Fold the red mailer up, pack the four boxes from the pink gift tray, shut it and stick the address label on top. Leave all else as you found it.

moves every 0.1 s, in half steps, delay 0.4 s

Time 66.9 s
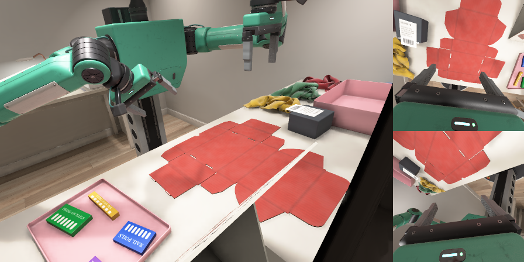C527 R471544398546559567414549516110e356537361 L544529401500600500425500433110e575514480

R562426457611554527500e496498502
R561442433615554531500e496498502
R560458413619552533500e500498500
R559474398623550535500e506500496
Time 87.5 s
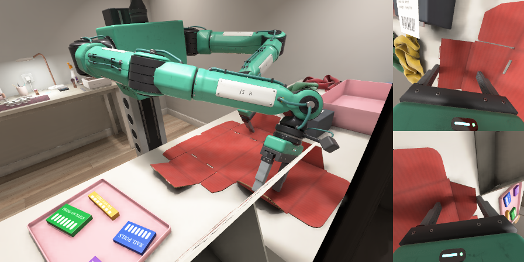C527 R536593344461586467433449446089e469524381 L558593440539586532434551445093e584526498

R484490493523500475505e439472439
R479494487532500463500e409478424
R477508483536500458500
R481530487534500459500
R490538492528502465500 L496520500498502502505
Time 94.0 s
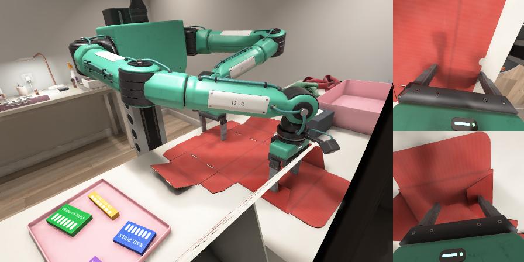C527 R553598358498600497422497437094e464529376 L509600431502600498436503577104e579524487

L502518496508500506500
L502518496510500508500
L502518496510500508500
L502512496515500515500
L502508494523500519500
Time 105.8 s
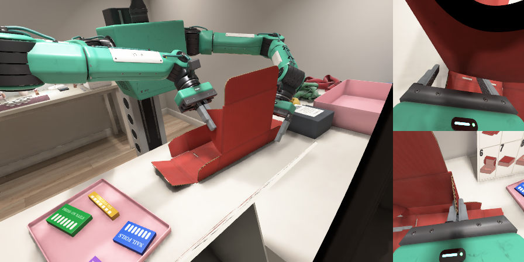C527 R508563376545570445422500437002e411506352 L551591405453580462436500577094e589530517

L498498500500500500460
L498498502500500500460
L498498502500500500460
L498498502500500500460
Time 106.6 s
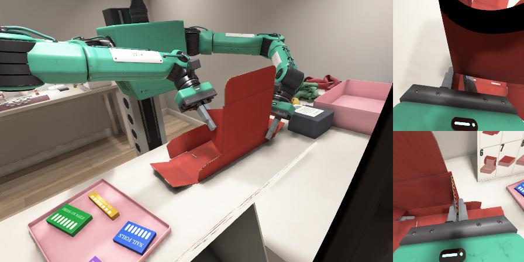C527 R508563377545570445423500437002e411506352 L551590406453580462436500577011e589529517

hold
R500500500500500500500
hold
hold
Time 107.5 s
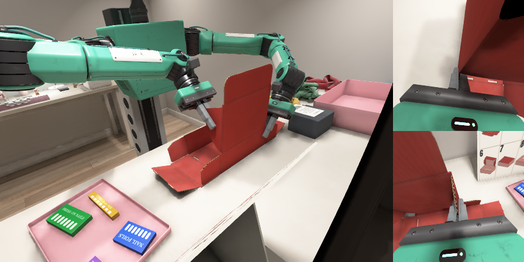C527 R508563377546570445423500437002e411506352 L551590406453580463436499577002e589529517

hold
R500498502500500500514
R500498502500500500510
hold
R498500500
R496496502
R483478519502502502500
R466456539
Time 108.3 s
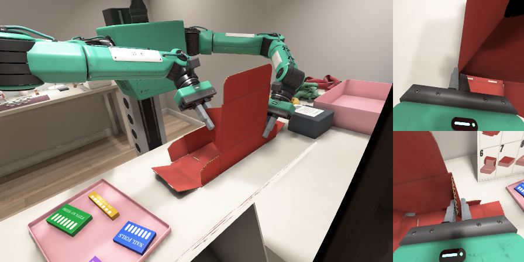C527 R508563377546570445423500437012e411506352 L551590406453580462436499577002e589529517

R456454538504498502500
R449468518510496502500e446476498
R429498481530492507500e380490497
R406524454548486512500e322514504
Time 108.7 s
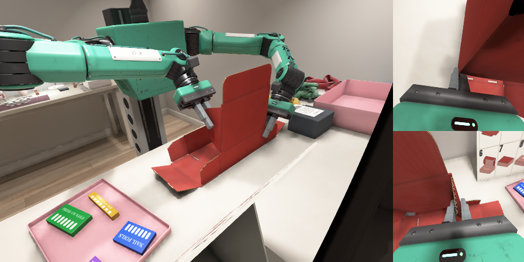C527 R506560379545570445422500437012e411504352 L551590406453580462436499577002e589529517

R420540448553486518500e351524509
R460544460551492524500
R514548453547496530500
R553554430545498534500
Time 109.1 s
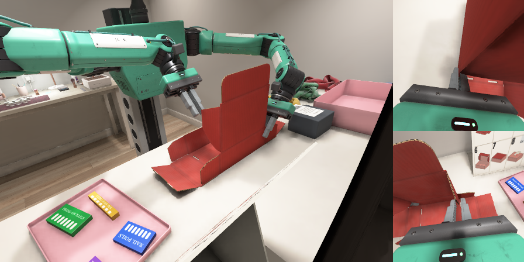C527 R493556380544579458425506434012e388502352 L551590406453580462436499577002e589529517

R568558421539500532500
R563562429531502525500
R546568456519502517500e582530498
R527578487e552532498
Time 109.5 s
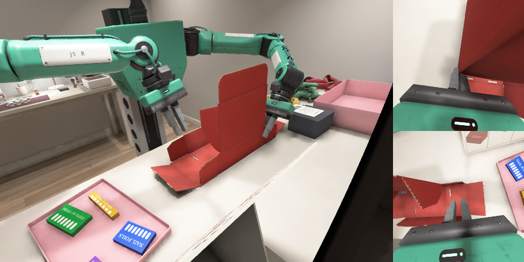C527 R489565369529595491427517434012e386507351 L551590405453580462436499577002e589530517

R507570512500500498500e516534499
R493554526498500490500e486530497
R474538543495498474500e440526499
R461520562494496458500
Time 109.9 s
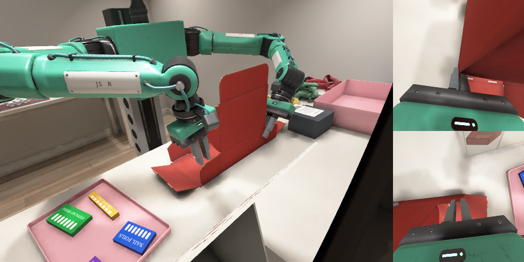C527 R500580356513598511423517438012e402513350 L551590405453580463436499577002e589530517

R471514577494494444500
R496510580495490436500
R525510569488490445500
R546508552478494463500
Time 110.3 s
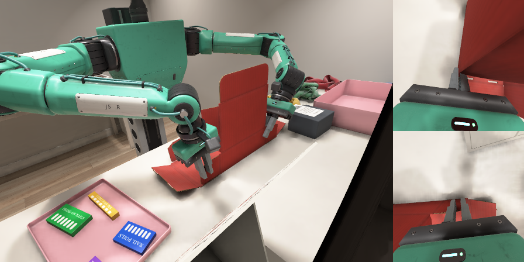C527 R498590363525596509427526437012e390518350 L551590405453580462437499577002e589529517

R560506539477498477500
R565506527485500487500
R560504511
R554504496e558504497
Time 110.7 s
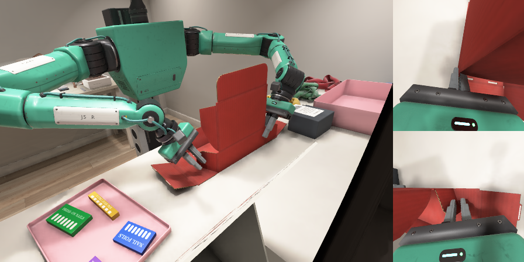C527 R499593377560580506445546430012e380528352 L551590406453580462437500578002e589530517

R536502492498500500500e540498498
R516500495e518500499
Re504498498
R496498500
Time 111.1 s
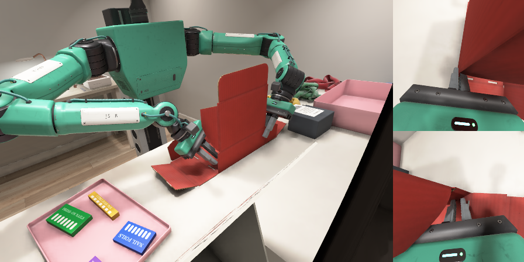C527 R511594381566575499449544426012e391532351 L551590405453580462436499577002e589529517

R474496505
R442492509
R418488500507504512500
R411482486517506529500
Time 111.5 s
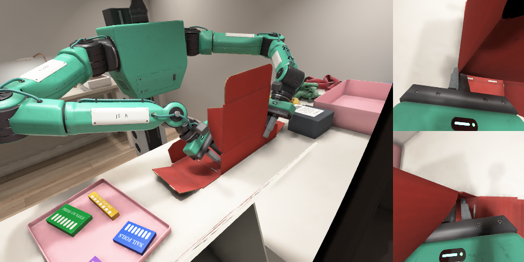C527 R515594380566575498449543426012e393532351 L552590405454580462436499577002e589529517

R413466486524508543500
R416448498526508551500
R415436522520506553500e500434498 Le498504494
R414434542512504549500e506442500
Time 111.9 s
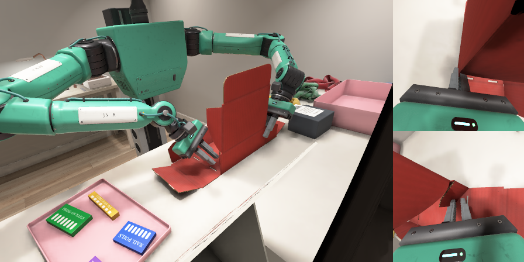C527 R502593380562579499445543428012e382527352 L551590405453580462436500577002e589529517

R411454568504502542500e506456500
R408482588500500534500e504474500
R425512577497500526500
R454538544495500516500
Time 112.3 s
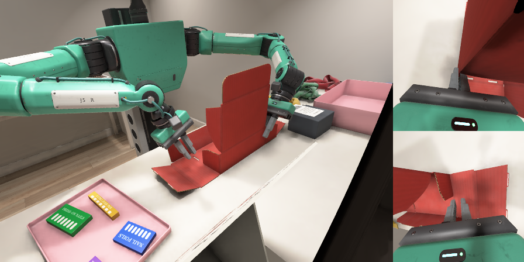C527 R484582381532594510429531437012e379514352 L551590405453580462436499577002e589530517

R481570517492500506500
R494594504488500499500
R515580485484500493500
R540540462483500487500e528512497
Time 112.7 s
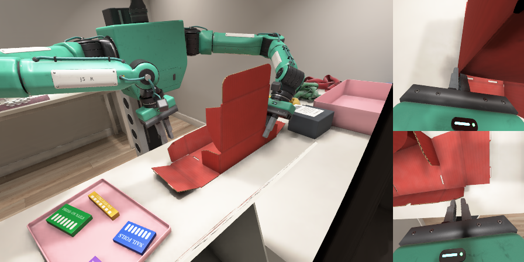C527 R468581396512599509423514438012e380512352 L551590405454580462436500577002e589529517

R554510454487500485500e522500497
R556498458497498488500
R559498471506498490500
R563498483512498491500
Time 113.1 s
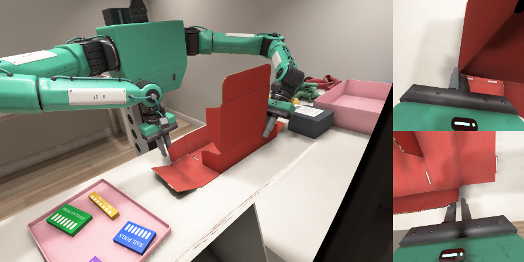C527 R469597394513599500423510437012e384519351 L551590405453580462436499577002e589530517

R564498507518498493500
R563494527524498493500
R558494547526498493500e542512498
R549496558526500493500
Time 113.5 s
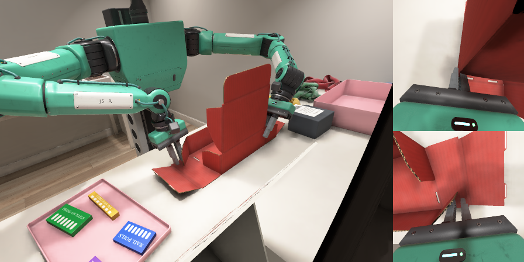C527 R481597387521598500425516436012e389520350 L551590405454580461435500576002e589530517

R533498570518500493500
R515500579510500492500
R501500560
R499498528
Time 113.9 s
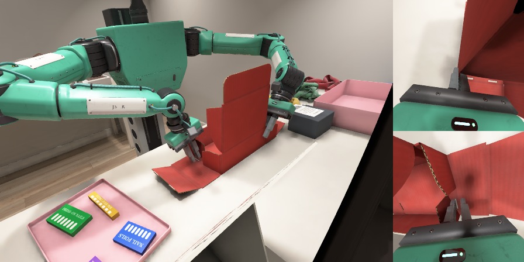C527 R494597393525595516427530439012e397523350 L551590405453580462436500577002e589530517

hold
hold
hold
hold
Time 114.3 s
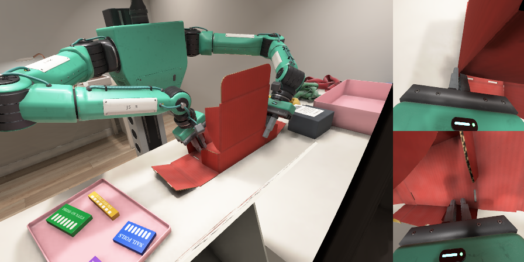C527 R497597406529593523428537441012e402525350 L551590405453580462437500577002e589530517

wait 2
R498498494
R497498482
R488492449
R477484421498500500500e452480500
R462468414484500501500
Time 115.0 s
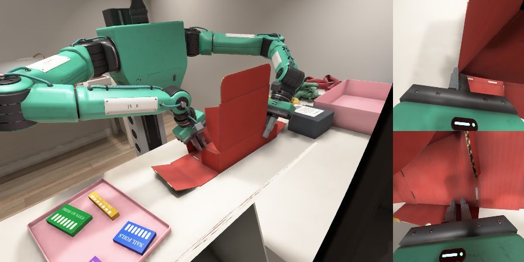C527 R497597406529593523428537441012e401525350 L551590405453580462437500577002e589530517

R451454430468502501500
R462446458456504500500
R485444485450506496500
R505444514442508491500
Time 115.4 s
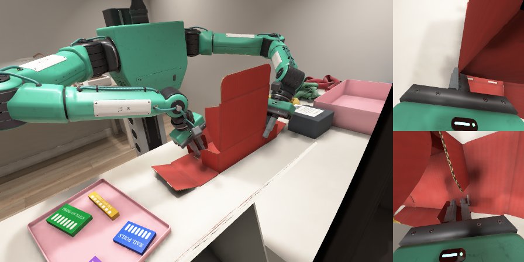C527 R494594393529593522428536441012e392521350 L551590405453580462437500577002e589530517

R514446535440508487500
R513464531460506490500
R507484512
hold
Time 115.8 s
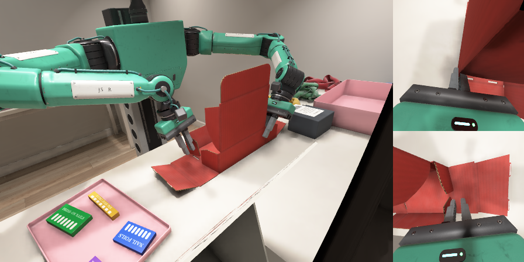C527 R488584386531595490426517435012e392513350 L551590405453580462437500577002e589530517

R498498500500500500500
R498500504498500500540
R504502510488502497540
R507504516478506495540e556500502
